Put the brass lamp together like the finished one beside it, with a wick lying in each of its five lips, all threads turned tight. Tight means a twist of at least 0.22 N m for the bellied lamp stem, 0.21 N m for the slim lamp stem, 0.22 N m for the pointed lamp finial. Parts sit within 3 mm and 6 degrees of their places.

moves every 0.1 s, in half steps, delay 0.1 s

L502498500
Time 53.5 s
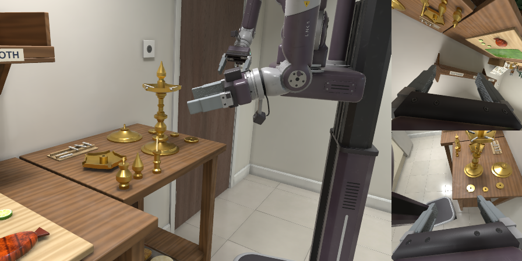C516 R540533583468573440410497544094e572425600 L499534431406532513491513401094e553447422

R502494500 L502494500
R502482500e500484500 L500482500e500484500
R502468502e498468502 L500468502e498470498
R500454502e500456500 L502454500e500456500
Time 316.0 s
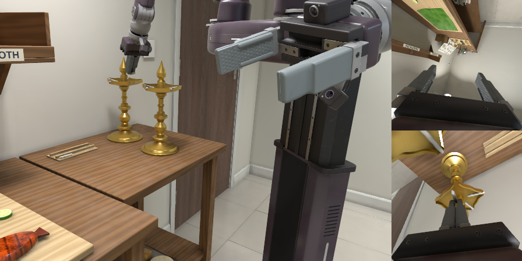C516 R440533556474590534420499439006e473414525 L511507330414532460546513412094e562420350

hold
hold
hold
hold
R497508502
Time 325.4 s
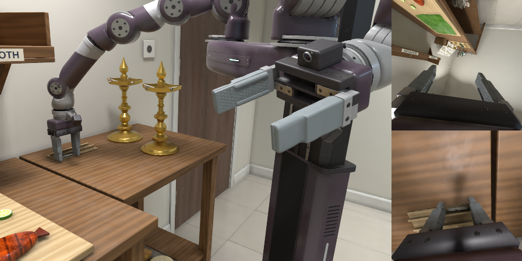C516 R399600499504600499445501416057e447493497 L511519330414532460546513412094e562432350

hold
R503500500
hold
R503500500500500500496
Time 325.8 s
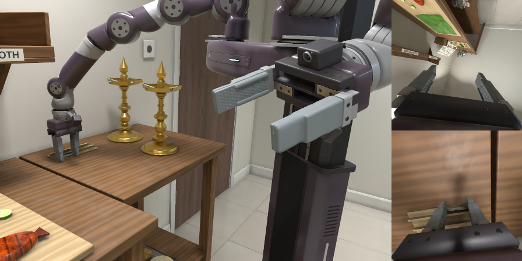C516 R399600499504600499445501416049e447493497 L511519330414532460546513412094e562432350

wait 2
R501484502498508501500
R497470502497518502500
R492468503494532502500
R495480504492546503500
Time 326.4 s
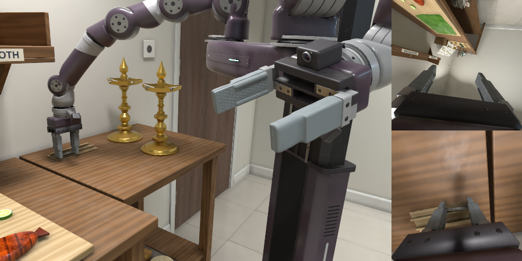C516 R399598499503600498442500419049e446489498 L511519330414532460546513412094e562432350

R494488502491554504500
R490490503488556504500
R491492504487554503500
R489494506487554503500
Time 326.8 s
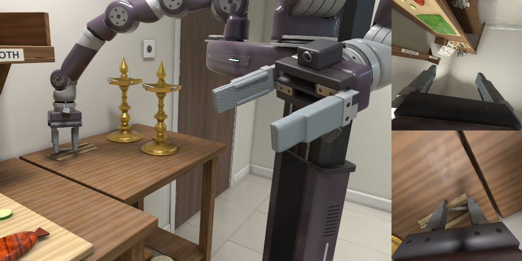C516 R397594499498600491416494447049e445485500 L511519330414532460546513412094e562432350

R489496506487554503500
R488496504486554501500
R490496503484554499500
R490498503483554498500
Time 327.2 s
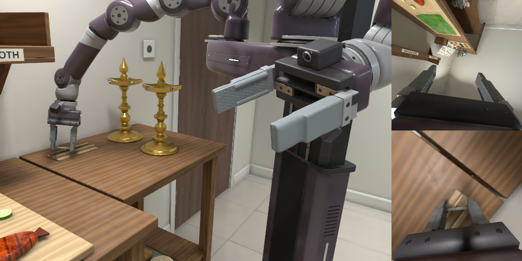C516 R395593500492598484402490484049e446485504 L511519330414532460546513412094e562432350

R489500506483554498500
R489500506482554496500
R488500504482552496500
R490502503484548495500
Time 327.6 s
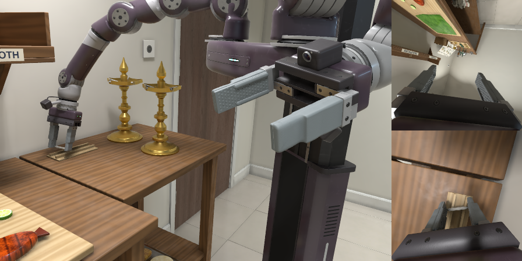C516 R392593501486596477404493525049e446486507 L511519330414532460546513412094e562432350

R492506503486538495500
R495510504489528496500
R497512502494516499500
R500510500
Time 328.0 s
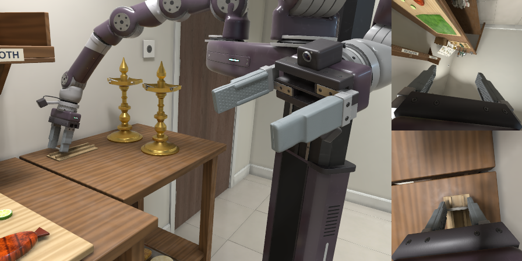C516 R390595501483594472414499551049e447489509 L511519330414532460546513412094e562432350

hold
R503500500500500500511
hold
hold
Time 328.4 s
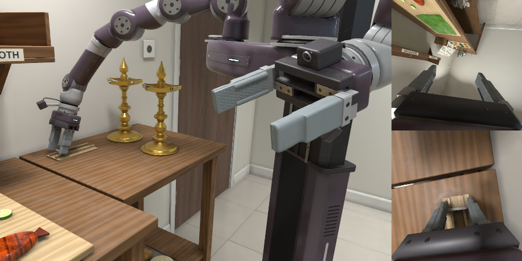C516 R390596501481594472416500555057e447491509 L511519330414532460546513412094e562432350

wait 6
R503498500
hold
hold
R501476502506490505500
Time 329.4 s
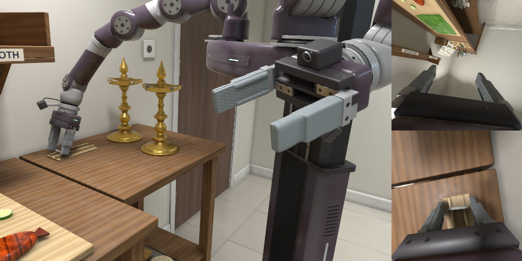C516 R390596501481594472416500555060e447491509 L511519330414532460546513412094e562432350

R501456502515476513500
R500442503529458521500
R502442506542444526500
R502442506549436525500
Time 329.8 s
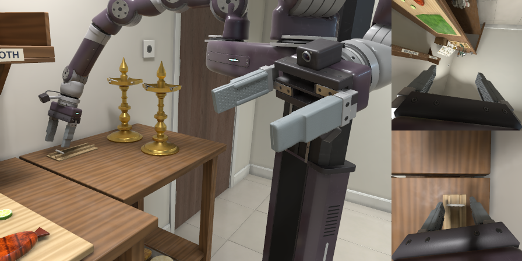C516 R390588502476595481407484534060e446480507 L511519330414532460546513412094e562432350

R504446505550438522500
R502458503539454515500
R505474504524472509500
R505484504515482503500
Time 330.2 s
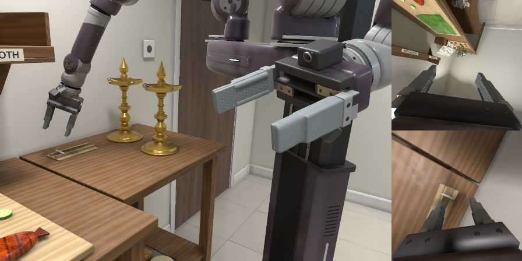C516 R390578503467594499406467490060e447465500 L511519330414532460546513412094e562432350

R504484502514484502500
R503484500515482503500
R504484499516482505500
R506482501518484504460e535506483
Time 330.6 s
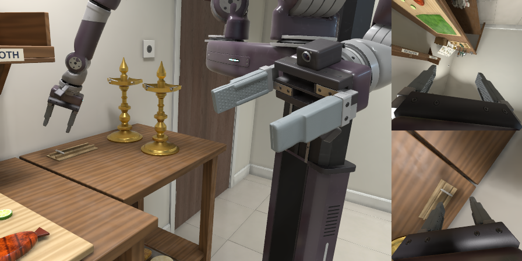C516 R390575503464593503409466474060e446461499 L511519330414532460546513412094e562432350

R510488503526476505460
R513502500539460505467e549532475 Le502500499
R513516500551448504500
R508534501558444503500
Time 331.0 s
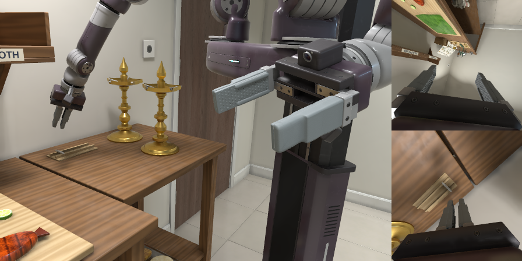C516 R391574503459590515420472448013e456465494 L511519330414532460546513412094e562432350

R504542505557448502500
R502546506547460499500
R501536504532474499500
R502520503514488499500
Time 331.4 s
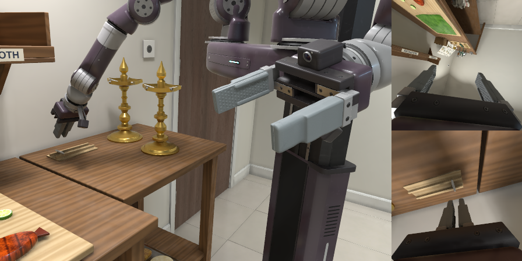C516 R392582503451581531442497418013e463479489 L511519330414532460546513412094e562431350

R504506502504496499500
hold
hold
hold
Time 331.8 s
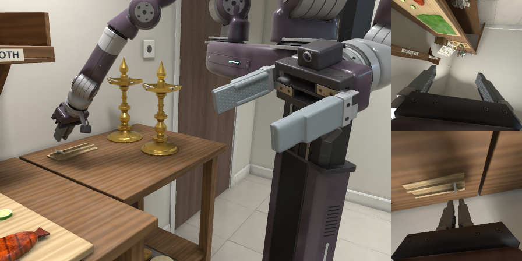C516 R392584503450580533445500416013e464483488 L511519330414532460546513412094e562432350

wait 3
R495508506500502500500
R489518511500504500500
R482526516500504500500
R478528517500506500500
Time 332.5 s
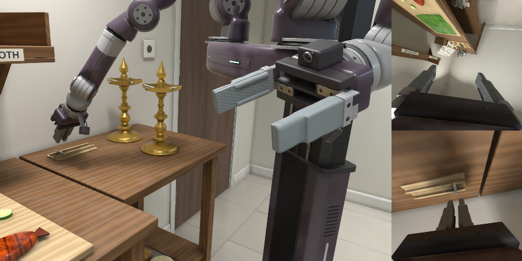C516 R391586504451580534444500417013e462485488 L511519330414532460546513412094e562432350

R481528515498506501500
R486526511498504501500
R493522508
R498520504500500500500
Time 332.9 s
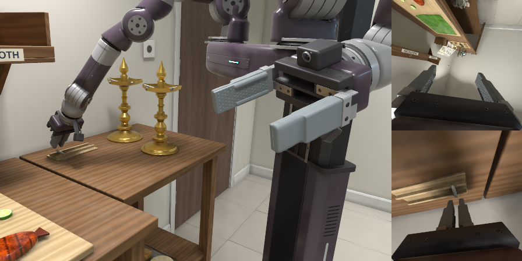C516 R386592507452580535441500419013e459492489 L511519330414532460546513412094e562431350

R501514502
R503510500
hold
hold
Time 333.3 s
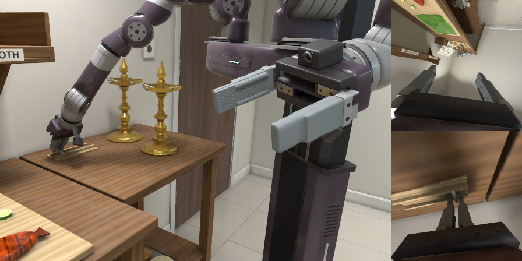C516 R386595507452580535441500419014e458496490 L511519330414532460546513412094e562431350

hold
R501504502499500498487
hold
hold
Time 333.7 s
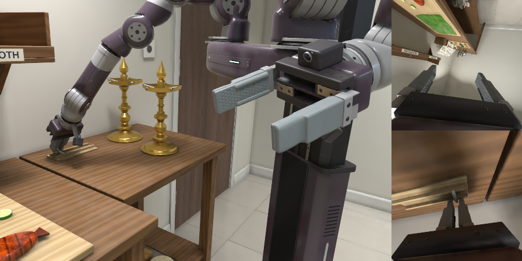C516 R386595507452580535441500419013e458496490 L511519330414532460546513412094e562432350

hold
R503504500
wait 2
R508478507499498498500
R517448515499494498500
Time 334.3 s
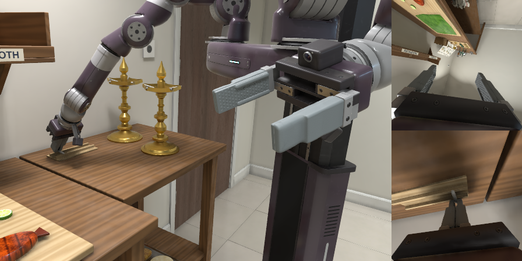C516 R386595507452580535441500419006e458496490 L511519330414532460546513412094e562432350

R526420531499490496500
R539410541500484493500
R546404548500482490500
R548406549500480490500
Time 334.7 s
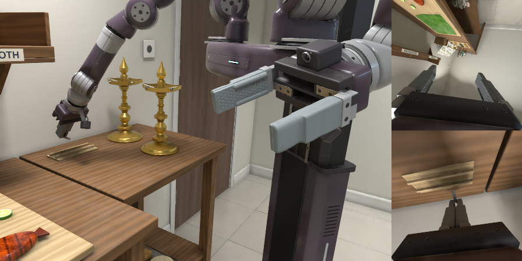C516 R391582512452582531447501415006e462480494 L511519330414532460546513412094e562432350

R547410552500480490500
R547410552500480490500
R550410552500480493500
R549410551500480493500
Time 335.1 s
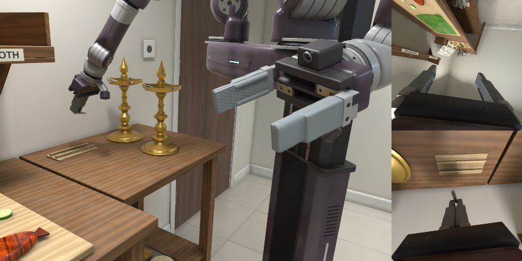C516 R400562522453585523460503408006e469458502 L511519330414532460546513412094e562432350

R550412552500480493500
R550412552500480493500
R550412552500480493500
R550412552500480493500
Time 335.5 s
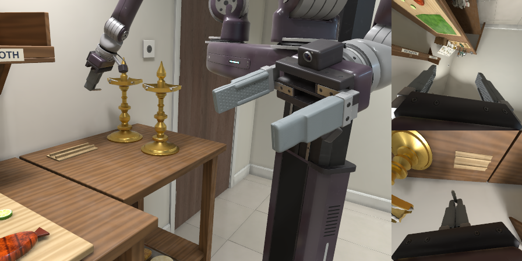C516 R409546531453587517473504404006e476438510 L511519330414532460546513412094e562432350

R550414552500480493500e526406538 Le498500501
R551414554498478494500
R552416556499478496500
R556420553499478496500
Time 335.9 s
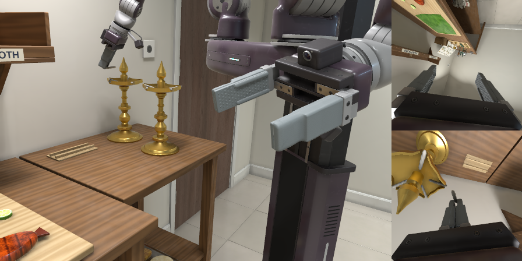C516 R420525543455589508489504401006e482418518 L511519330414532460546513412094e562431350

R555418556499478496500
R558424559499480496500
R561442564499480496500
R564470564498478497500
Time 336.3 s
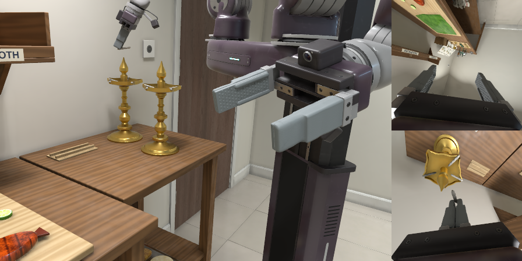C516 R430511553456590501503503400006e493407522 L511519330414532460546513412094e562432350

R550524552498478497500
R534576537498478497500
R517604519499478498500
R509608508500480500500
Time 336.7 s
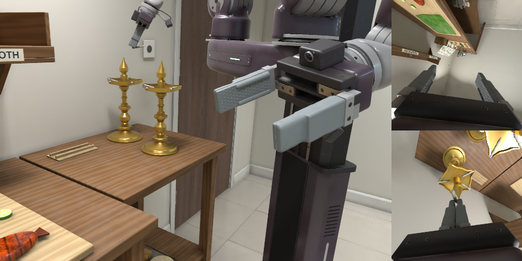C516 R442512565458591492520500402006e495410531 L512519330414532460546513412094e562432350

R504592502500484500500
R502570499500490500500
R502536496
R502510496501498502500
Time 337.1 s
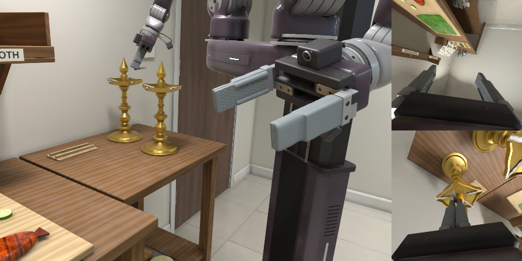C516 R443532566460590485532499405006e490423541 L511519330414532460546513412094e562431350

R502500499
hold
hold
hold
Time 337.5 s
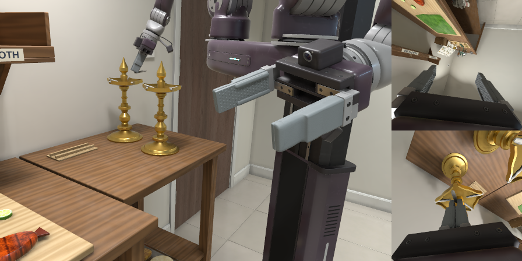C516 R443533566459590486533500406006e489424542 L511519330414532460546513412094e562432350

hold
hold
hold
R500498497
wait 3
R495508496
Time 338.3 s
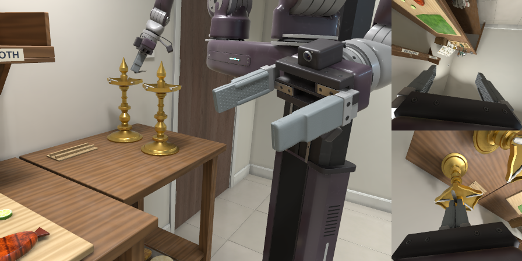C516 R443533566459590485533500406006e489424542 L511519330414532460546513412094e562432350

R490518493
R487526490500500497500
R487526490
R490526493
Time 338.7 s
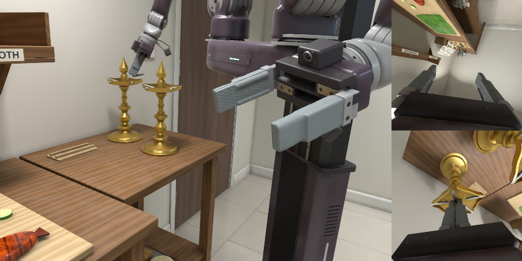C516 R441537564461591485533499406006e487426542 L511519330414532460546513412094e562432350

R495522496
R498518497
R499514496
hold
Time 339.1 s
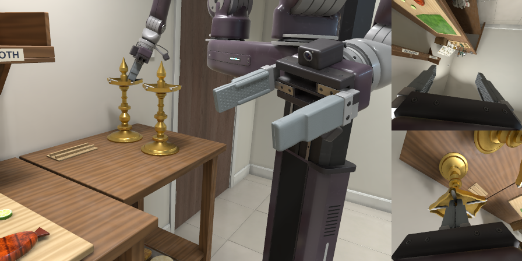C516 R440542563461591485533499406006e485429543 L511519330414532460546513412094e562431350

R497500500500502500510
R497500500500502500507
R500500500500500500500
hold
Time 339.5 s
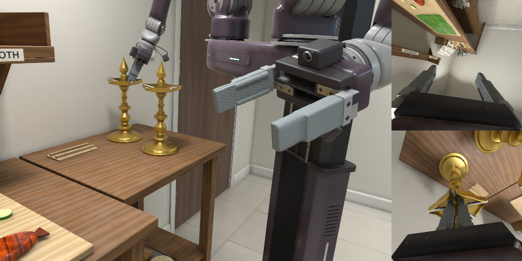C516 R440543564461591486532499405013e484430543 L511519330414532460546513412094e562432350

hold
hold
hold
R500494500
R503476498504492502500
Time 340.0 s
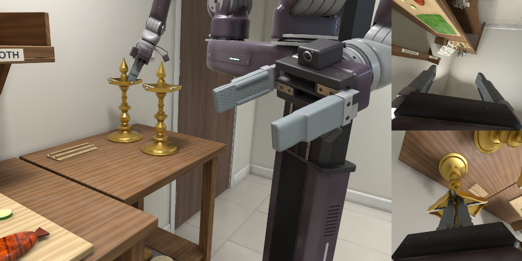C516 R440543563461591486533499405013e485430543 L511519330414532460546513412094e562432350

R508456494510482503500
R519448488522462506500
R525450483533442510500
R529454483540430512500
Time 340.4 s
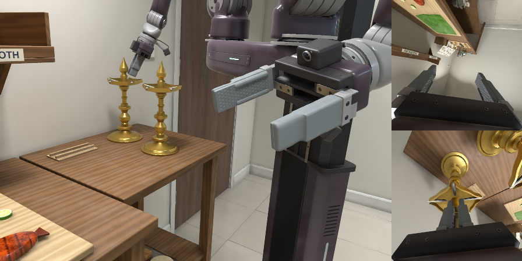C516 R441535562460591487545507411013e488424540 L511519330414532460546513412094e562432350

R533456480541428511500
R533458480542428508500
R533460480542428506540
R527456482542428506540e541474448
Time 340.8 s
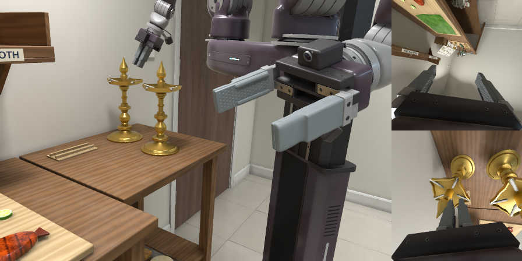C516 R447527559458590492577531444013e496416531 L511519330414532460546513412094e562432350

R518452484542428506540e540478447 Le501500504
R502448489542428503533
R488446497544430502500
R474450505544430502500e507478477
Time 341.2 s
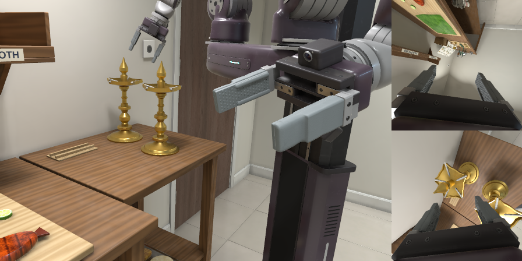C516 R451516555457590499590543508086e504411520 L511519330414532460546513412094e562431351

R466454508543430500500e501482484
R460458510543430500500e496486491
R459462512543430500500e494492492
R457464513543432497500e494496495
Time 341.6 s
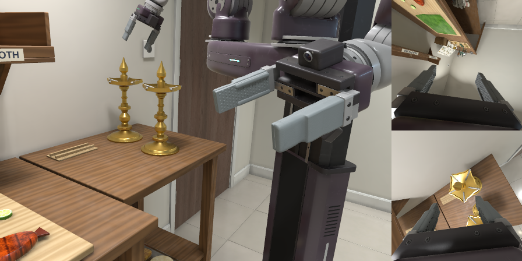C516 R445506557456589505570532564086e505407516 L511519330414532460546513412094e562432350

R458466514543434497500e494500495
R463470514536444498500e493500498
R472478509527458499500
R485488507514478499500
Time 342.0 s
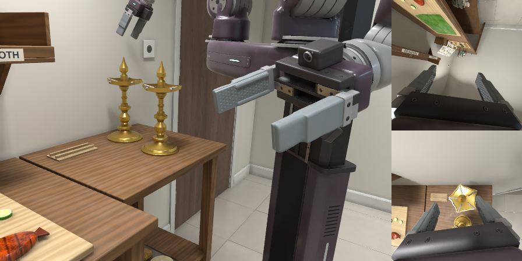C516 R436499560454588510532507594086e503407515 L511519330414532460546513412094e562432350

R495496504504492499500
R500498500
hold
hold
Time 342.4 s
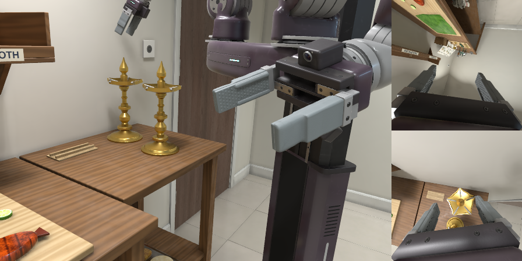C516 R434498561454588510522500598086e502407515 L511519330414532460546513412094e562432350

hold
hold
hold
hold
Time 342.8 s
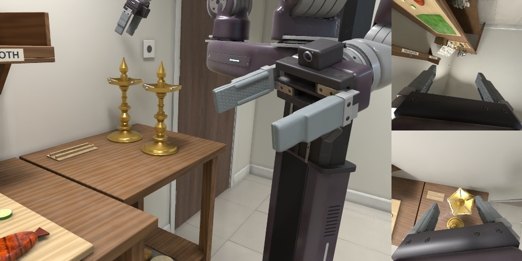C516 R434498560454588510522500598086e502407515 L511519330414532460546513412094e562432350

hold
hold
hold
hold
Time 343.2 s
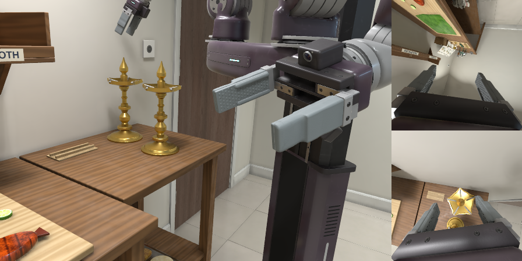C516 R434498560454588510522500598086e502407515 L511519330414532460546513412094e562432350

done
